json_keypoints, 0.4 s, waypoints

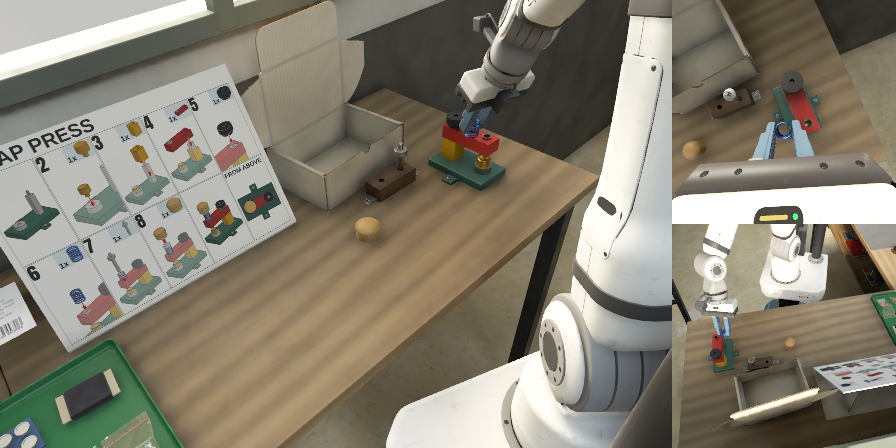R 531 -147 137, 41 3 -91, 5 -100 -1, 23. Camera -126 335 593, 72 -23 -65, -36 -93 -7
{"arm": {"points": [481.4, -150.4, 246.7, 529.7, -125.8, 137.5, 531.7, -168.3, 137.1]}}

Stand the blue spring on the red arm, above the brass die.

{"arm": {"points": [486.0, -185.7, 246.7, 535.3, -169.2, 137.4, 535.2, -201.4, 137.2]}}
